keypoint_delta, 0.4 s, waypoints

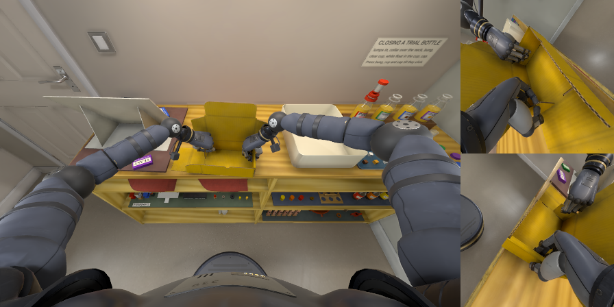R 103 585 438, 17 99 0, -98 17 8, 3, tips 17 34 123, 23 53 125, 6 53 123, -11 53 120, -26 51 108. L -113 583 479, -1 95 32, -100 -2 2, 0, tips 17 -36 104, 20 -51 105, 7 -45 63, -10 -43 56, -22 -42 51. Base. Head 0 52. Camera 1461, 0 78 62, 100 0 0

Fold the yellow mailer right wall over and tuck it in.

R488522503521493496531495495t503535483i497483491m498492497r499500500l499501501 L499513502499501497499501497t502486494i503512493m500500500r500500500l501501500 E500500
